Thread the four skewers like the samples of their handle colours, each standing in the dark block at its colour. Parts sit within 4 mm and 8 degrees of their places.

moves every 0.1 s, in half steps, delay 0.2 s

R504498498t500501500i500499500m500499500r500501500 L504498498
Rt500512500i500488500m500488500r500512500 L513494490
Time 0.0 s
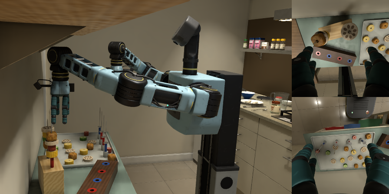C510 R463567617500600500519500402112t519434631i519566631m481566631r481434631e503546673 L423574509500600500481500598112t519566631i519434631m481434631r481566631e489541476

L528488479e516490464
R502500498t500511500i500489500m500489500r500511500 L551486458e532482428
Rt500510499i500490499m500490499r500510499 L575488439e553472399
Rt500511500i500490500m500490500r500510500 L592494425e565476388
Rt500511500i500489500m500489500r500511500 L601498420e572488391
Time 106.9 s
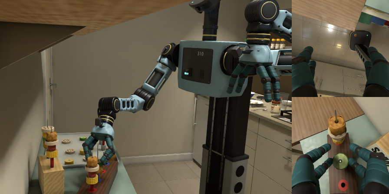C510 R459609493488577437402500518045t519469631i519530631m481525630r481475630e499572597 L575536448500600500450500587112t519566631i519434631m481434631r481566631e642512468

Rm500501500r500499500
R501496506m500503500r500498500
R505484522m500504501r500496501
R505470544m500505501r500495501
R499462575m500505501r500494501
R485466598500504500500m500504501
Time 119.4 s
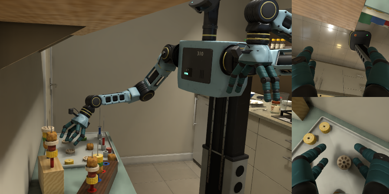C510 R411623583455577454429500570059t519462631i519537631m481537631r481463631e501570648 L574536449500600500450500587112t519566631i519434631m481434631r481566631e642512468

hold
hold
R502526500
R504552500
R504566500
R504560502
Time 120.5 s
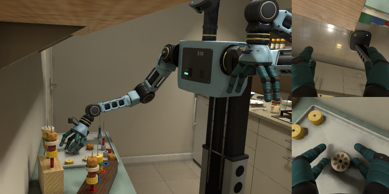C510 R410634584454576455429500571059t519462631i519537631m481537631r481463631e501572643 L575536448500600500450500587112t519566631i519434631m481434631r481566631e642512468

Rt500510500i500495500m500495500r500505500
hold
Rt500505500i500495500m500495500r500505500
Rt500504500i500495500m500495500r500505500
Ri500495500m500495500r500505500
Rt500501500i500499500m500499500r500501500
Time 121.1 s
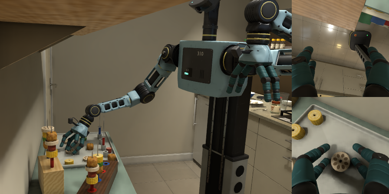C510 R410634584454577455429500571046t519470631i519532631m481532631r481468631e501572643 L575536448500600500450500587112t519566631i519434631m481434631r481566631e642512468

Rt500507498i500490498m500490498r500510498
Rt500500499i500498500m500497500r500503500
R502486502i500498500m500497500
R502462500t500497501r500502500
R512440484500498500500m500497500r500503500
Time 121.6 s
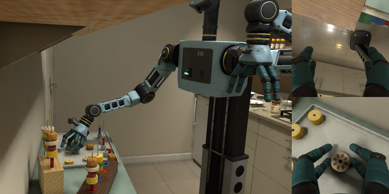C510 R410634584454577455429500571035t519475630i519526631m481530631r481471631e501572643 L575536448500600500450500587112t519566631i519434631m481434631r481566631e642512468

R529430456500494500500m500496499
R548430430500488498500r500504499
R558436413500486500500m500495499
R563442404500484500500r500505499
R565446402498484500500
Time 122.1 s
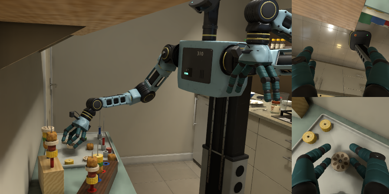C510 R415622576456577453427500568039t519472631i519527631m481529631r481471631e502572645 L575536449500600500450500587112t519566631i519434631m481434631r481566631e642512468

R567446402498484498500m500495500e495508474
R567448402498484498500r500505499e490508469
R567448402500482500500m500494499r500506499
R567448402500482500500m500494499
R567446402500482500500
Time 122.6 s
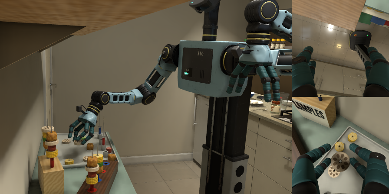C510 R429611556462577449420500560039t519472631i519527631m481529632r481471631e502574640 L575536448500600500450500587112t519566631i519434631m481434631r481566631e642512468

R567446402498484500500m500494499r500507499
R567446402498484500500m500493499
R567448402498484498500
R565446402500484498500r500507499
R565446404500484500500m500493498r500508499
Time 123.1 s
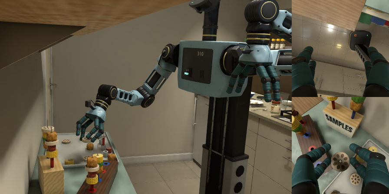C510 R443600535468577444413499550039t519472631i519527631m481529632r481471631e500576628 L575536448500600500450500587112t519566631i519434631m481434631r481566631e642512468

R565446404500484500500e483490425
R567446404498484500500m500492498
R562450412498484500500
R552458427498486500500
R536470449r500509498
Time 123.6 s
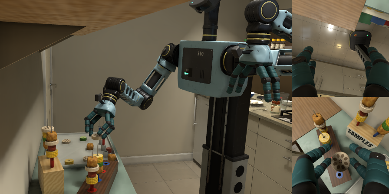C510 R457590514474577441408500540039t519472631i519527631m481529631r481471631e497574611 L575536448500600500450500587112t519566631i519434631m481434631r481566631e642512468

Rm500491498
hold
R502496502500498500500
Rr500509498
Rm500490498
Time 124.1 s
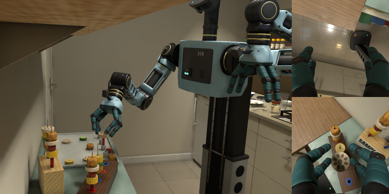C510 R463585505477577440406500535039t519472631i519527631m481529631r481471631e497573606 L575536448500600500450500587112t519566631i519434631m481434631r481566631e642512468

Rr500510498
R497500492
R488500465
R479500444m500489498
R476502436
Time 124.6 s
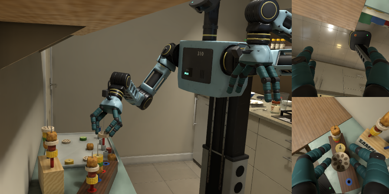C510 R462585503478577440406500534039t519472631i519527631m481529631r481472631e496572604 L575536448500600500450500587112t519566631i519434631m481434631r481566631e642512468

R480506446
R488510469498500500500r500511498
R495516489m500489498
R500520500
R500528504m500488498
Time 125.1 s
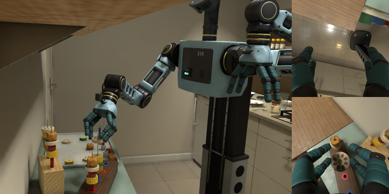C510 R459587493478577440406500534039t519472631i519527631m481529631r481472631e496569595 L575536448500600500450500587112t519566631i519434631m481434631r481566631e642512468

R500542504
R500554504
R500556504r500512497
R500544504
R502526504
